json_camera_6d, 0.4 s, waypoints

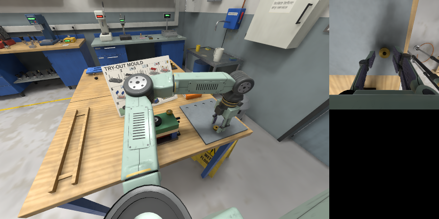R 275 81 572, 0 73 68, 34 64 -69, 46. Base. Camera 495, 0 -74 -68
{"arm": {"position": [0.275, 0.081, 0.572], "rotation": [0.939, -0.236, 0.249, 0.343, 0.638, -0.690], "gripper": 0.046}, "base": [0.000, 0.000, 0.000]}

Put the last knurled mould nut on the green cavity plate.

{"arm": {"position": [0.275, 0.089, 0.580], "rotation": [0.940, -0.235, 0.249, 0.342, 0.637, -0.690], "gripper": 0.022}, "base": [0.000, 0.000, 0.000]}
